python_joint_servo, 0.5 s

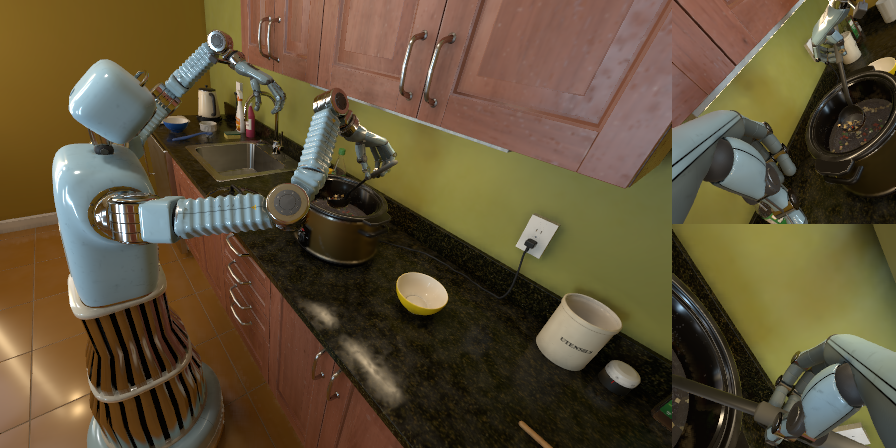R joints 88 52 -28 77 42 -100 11, 673 -271 323, -5 -36 -93, 100 3 -6, 16, tips 16 72 127, 24 104 127, 6 103 126, -12 103 122, -28 101 106. L joints 100 73 -41 77 108 -87 -8, 555 190 409, 0 0 -100, -71 71 0, 46, tips 16 -58 127, 25 -120 127, 6 -121 127, -11 -121 123, -27 -124 106. Torso joints 371. Camera 25 -849 652, 58 63 -52, 78 -61 13
right.servo_j([1.539, 0.913, -0.491, 1.338, 0.737, -1.741, 0.184])
right.gripper.move(0.016)
right.move_thumb(0.016, 0.072, 0.127)
right.move_index(0.024, 0.104, 0.127)
right.move_middle(0.006, 0.103, 0.126)
right.move_ring(-0.012, 0.103, 0.122)
right.move_little(-0.028, 0.101, 0.106)
left.servo_j([1.752, 1.275, -0.719, 1.335, 1.881, -1.511, -0.132])
left.gripper.move(0.046)
left.move_thumb(0.016, -0.058, 0.127)
left.move_index(0.025, -0.120, 0.127)
left.move_middle(0.006, -0.121, 0.127)
left.move_ring(-0.011, -0.121, 0.123)
left.move_little(-0.027, -0.124, 0.106)
torso.move(0.371)

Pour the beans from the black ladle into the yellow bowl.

right.servo_j([1.468, 0.973, -0.384, 1.371, 0.812, -1.721, 0.220])
right.gripper.move(0.001)
right.move_thumb(0.018, 0.086, 0.121)
right.move_index(0.023, 0.094, 0.124)
right.move_middle(0.006, 0.098, 0.124)
right.move_ring(-0.012, 0.102, 0.122)
right.move_little(-0.029, 0.100, 0.105)
